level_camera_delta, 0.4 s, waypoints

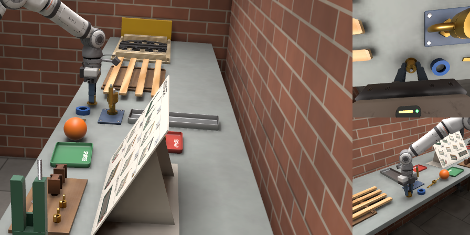R -270 602 1868, 0 100 0, 1 0 -100, 26. Camera 636, 2 33 94, 100 -7 0

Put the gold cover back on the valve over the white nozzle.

R543416454500500500474
